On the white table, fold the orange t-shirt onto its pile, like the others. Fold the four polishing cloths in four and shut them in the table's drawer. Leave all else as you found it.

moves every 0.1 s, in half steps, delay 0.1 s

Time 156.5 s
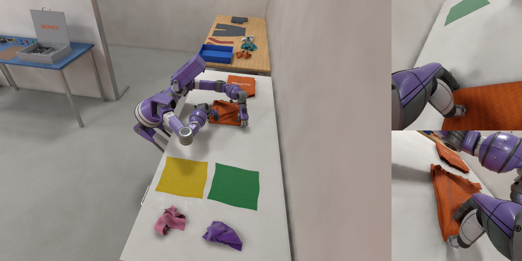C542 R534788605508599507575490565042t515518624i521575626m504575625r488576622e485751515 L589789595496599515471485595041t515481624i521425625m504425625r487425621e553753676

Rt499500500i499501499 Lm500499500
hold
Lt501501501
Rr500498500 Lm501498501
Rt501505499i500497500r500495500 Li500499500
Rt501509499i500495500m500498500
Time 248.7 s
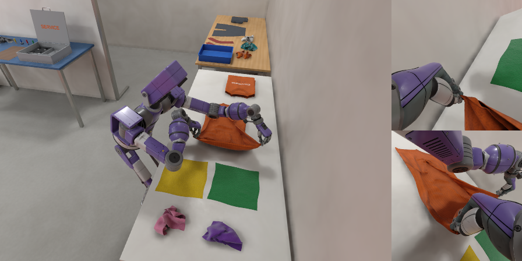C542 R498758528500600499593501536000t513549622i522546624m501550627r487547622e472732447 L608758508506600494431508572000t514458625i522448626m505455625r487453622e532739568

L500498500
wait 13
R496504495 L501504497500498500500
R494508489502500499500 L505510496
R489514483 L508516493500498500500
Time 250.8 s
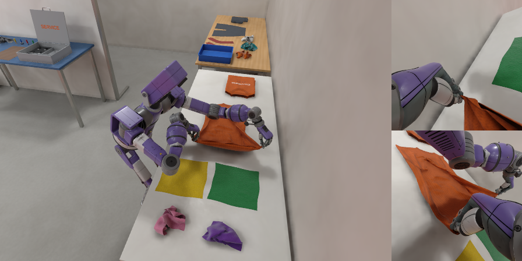C542 R495763522500600500593500536000t513549622i522546624m501550627r487547622e465736440 L610763506506600494429508570000t514458625i522448626m505455625r487453622e532740565

R491532476 L506532487
R494534477 L502532489500496500500
R495536481499502503500 L501534491500496500500
R496538482 L498534490500496500500
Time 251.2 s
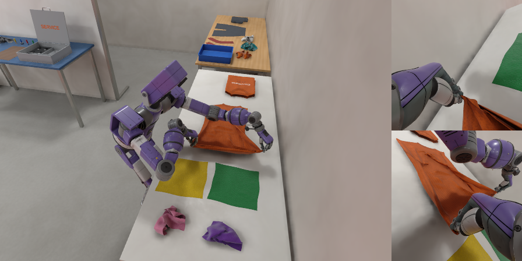C542 R493770517500600500593500536000t513549622i522546624m501550627r487547622e459741435 L611770503506600494427509568000t514458625i522448626m505455625r487453622e531742562

R498538482499502503500 L498534490500496500500
R498540484500502504500 L498536490499496498500
R499540485500504504500 L498538490
R500540487 L498536490500498500500
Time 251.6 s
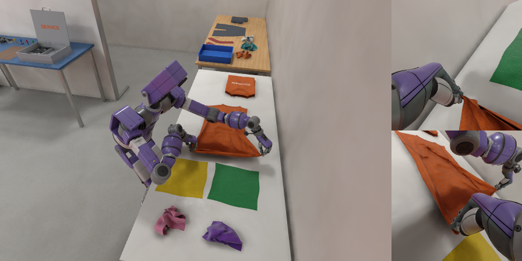C542 R492778514497600500594503534000t513549622i522546624m501550627r487547622e454744432 L611778501507600494426509566000t514458625i522448626m505455625r487453622e529745561

R499534492499502503500 L498528490500496500500
R498526494 L499524492
R500518496 L499518496
R499510498
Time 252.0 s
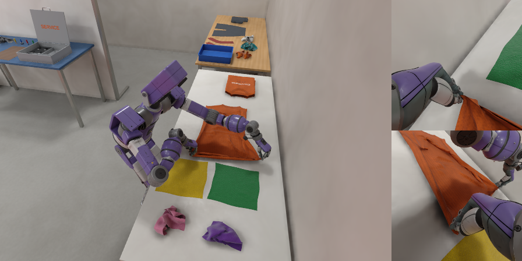C542 R492785512495600499594505533000t513549622i522546624m501550627r487547622e451746432 L611783499507600494424509565000t514458625i522448626m505455625r487453622e528747560

L500502500
R500500500
hold
hold
Lt506464480
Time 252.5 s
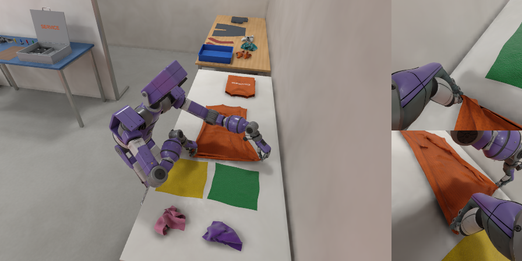C542 R492786512495600499594505533000t513549622i522546624m501550627r487547622e451747432 L610784500507600494424509565000t514458625i522448626m505455625r487453622e528747560

Le504496505
Le509488514
Le514478520
L500500500e517472524
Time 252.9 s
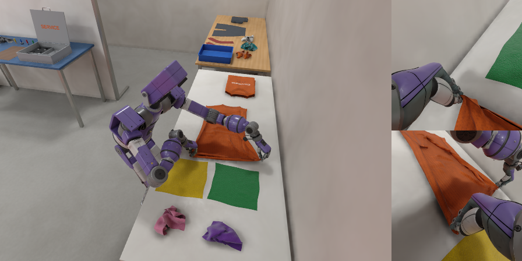C542 R492786512495600499594505533000t513549622i522546624m501550627r487547622e451747432 L610784499507600494425509565000t514458624i522448626m505455625r487453622e530744562

Le515470524
L500500500e513472519
Le513470517
Le512470515
